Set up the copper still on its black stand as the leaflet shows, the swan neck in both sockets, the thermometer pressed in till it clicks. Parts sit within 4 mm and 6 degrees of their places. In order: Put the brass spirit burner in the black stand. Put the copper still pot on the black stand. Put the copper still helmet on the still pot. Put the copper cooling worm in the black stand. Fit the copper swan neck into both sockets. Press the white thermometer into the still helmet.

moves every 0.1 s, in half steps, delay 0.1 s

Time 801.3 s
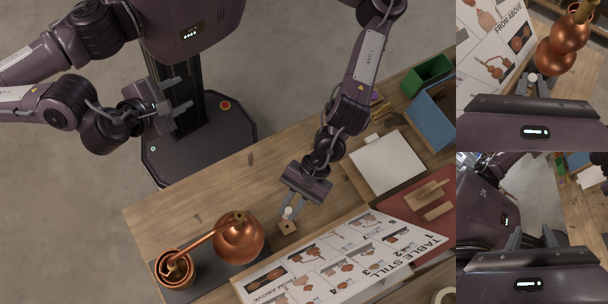C567 R478697368552554566542551425042e372685356 L535763319461574445418500558017e588702426

L466402492500508500500e488448470
L466402492500508500500e484452468
L466400490500508500500e480450468
L464402490500508500500e476448468
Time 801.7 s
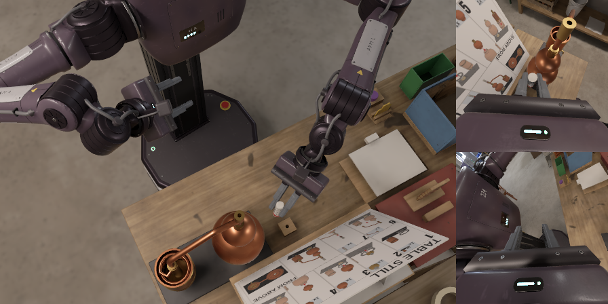C567 R477697368552554566542551425042e372685355 L526739316457574448423500564017e586691420

L462402492500510500500
L460404490500510500500
L456408488500508500500
L448422484500508500500
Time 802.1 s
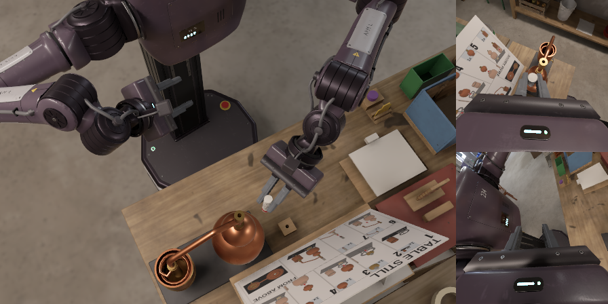C567 R478696368552554566542551425042e372685355 L519720313454574451427500568017e580679414

L442440482498510500500
L454476486
L474508494500502502500
L490514500
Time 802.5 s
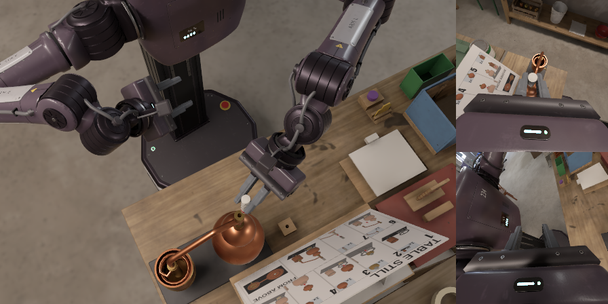C567 R477697368552554566542551425042e372685355 L506705309451574454432500573017e570672407

hold
hold
hold
hold
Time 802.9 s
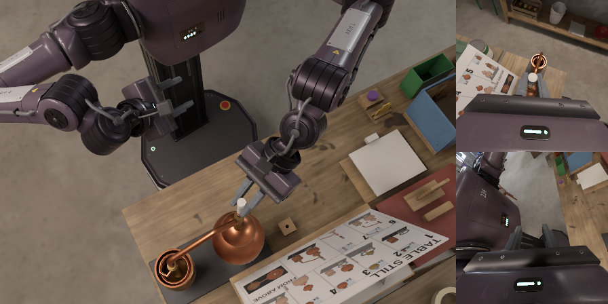C567 R478697368552554566542551425042e372685355 L505707308450574455432499573017e570673406

hold
hold
hold
hold
L500500504500500498500
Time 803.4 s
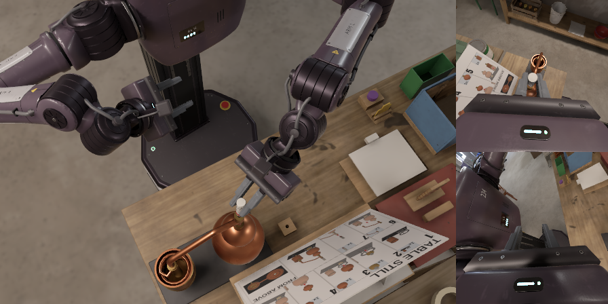C567 R478697368552554566542551425042e372685355 L505707308450574455432499573017e570673406

L498502502
L498504502
L498506502
L500508504
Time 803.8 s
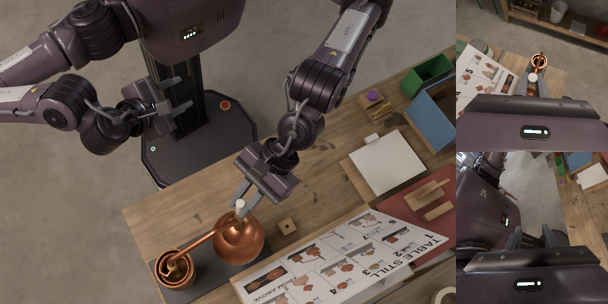C567 R477697368552554566542551425042e372685355 L504708308451575455432500573017e569673406

L500510504
L502508504
L502506504
L500506504
